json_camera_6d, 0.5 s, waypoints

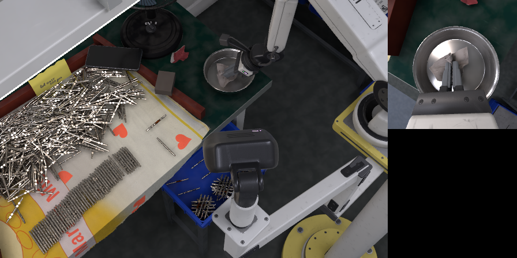R 100 -164 1511, -59 26 77, 20 -87 45, 2. Camera 1302, -2 -46 -89
{"arm": {"position": [0.100, -0.164, 1.511], "rotation": [-0.784, -0.419, -0.459, 0.204, -0.871, 0.446], "gripper": 0.002}}

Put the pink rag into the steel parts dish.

{"arm": {"position": [0.100, -0.162, 1.514], "rotation": [-0.790, -0.413, -0.452, 0.204, -0.873, 0.442], "gripper": 0.037}}
